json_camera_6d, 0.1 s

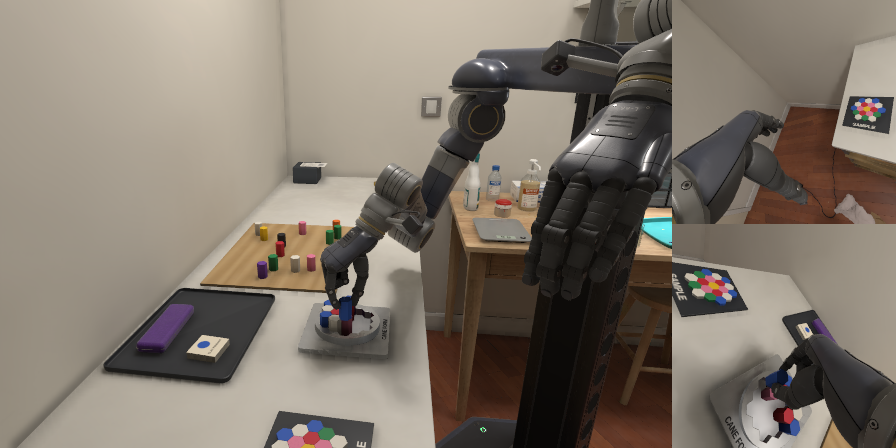R 16 144 843, 0 94 34, -93 13 -35, 9, tips 16 30 124, 15 62 125, 7 45 62, -10 43 56, -22 42 51. L 215 29 407, 1 94 35, 79 -22 58, 96, tips 15 12 123, 21 -106 124, 4 -106 125, -13 -107 122, -28 -104 102. Base. Camera 522, -1 -94 -34
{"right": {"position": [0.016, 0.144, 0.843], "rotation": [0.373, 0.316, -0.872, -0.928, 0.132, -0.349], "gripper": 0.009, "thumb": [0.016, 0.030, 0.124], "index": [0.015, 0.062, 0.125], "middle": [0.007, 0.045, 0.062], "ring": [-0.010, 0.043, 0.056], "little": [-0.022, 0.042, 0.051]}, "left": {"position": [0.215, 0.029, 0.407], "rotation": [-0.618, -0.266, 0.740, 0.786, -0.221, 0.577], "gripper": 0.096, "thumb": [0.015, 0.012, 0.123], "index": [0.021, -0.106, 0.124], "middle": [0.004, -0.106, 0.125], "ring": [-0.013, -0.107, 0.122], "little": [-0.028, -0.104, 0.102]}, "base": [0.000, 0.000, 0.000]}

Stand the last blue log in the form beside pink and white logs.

{"right": {"position": [0.015, 0.146, 0.844], "rotation": [0.377, 0.316, -0.871, -0.926, 0.134, -0.353], "gripper": 0.000, "thumb": [0.017, 0.041, 0.121], "index": [0.017, 0.051, 0.122], "middle": [0.007, 0.045, 0.062], "ring": [-0.010, 0.043, 0.055], "little": [-0.021, 0.042, 0.051]}, "left": {"position": [0.215, 0.029, 0.407], "rotation": [-0.618, -0.266, 0.740, 0.786, -0.220, 0.578], "gripper": 0.096, "thumb": [0.015, 0.012, 0.123], "index": [0.021, -0.106, 0.124], "middle": [0.004, -0.106, 0.125], "ring": [-0.013, -0.107, 0.122], "little": [-0.028, -0.104, 0.102]}, "base": [0.000, 0.000, 0.000]}
